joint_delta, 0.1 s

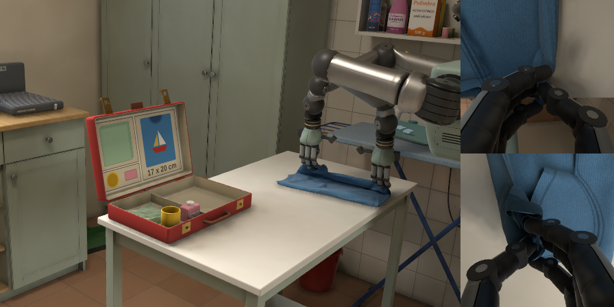R joints 103 -3 -119 73 -73 18 69, 569 -11 76, 1 -14 -99, -9 99 -14, 1, tips 0 -9 145, 23 -3 144, 0 9 149, -23 -5 144. L joints 101 3 -113 124 -54 -10 -58, 313 -77 52, 1 -22 -97, 9 -97 22, 0, tips 0 9 145, 23 6 144, 0 -8 148, -23 1 144. Torso joints 686. Base. Camera -353 1699 662, 58 -76 -28, -78 -62 6

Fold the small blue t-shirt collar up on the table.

R481457483456494502494499t500514493i500500499m500485494r500499500 L486540486526524468477501t500486493i500500500m500512495r500500500 B500500500
